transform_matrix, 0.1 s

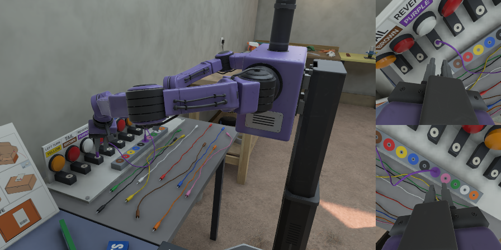R 534 -55 106, 31 17 -93, 64 -77 8, 18. L 619 221 110, 30 -19 -94, -73 -68 -10, 18. Base. Camera -36 1000 634, 33 -85 -40, -92 -38 4
right matrix: 0.702 0.639 0.314 0.534 0.621 -0.765 0.169 -0.055 0.348 0.076 -0.934 0.106; gripper: 0.018
left matrix: 0.615 -0.730 0.298 0.619 -0.711 -0.677 -0.189 0.221 0.339 -0.096 -0.936 0.110; gripper: 0.018
base: 0.000 0.000 0.000

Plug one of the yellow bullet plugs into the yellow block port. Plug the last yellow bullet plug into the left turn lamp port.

right matrix: 0.677 0.707 0.204 0.517 0.715 -0.698 0.045 -0.075 0.174 0.115 -0.978 0.126
left matrix: 0.569 -0.796 0.209 0.585 -0.808 -0.587 -0.037 0.235 0.152 -0.148 -0.977 0.128
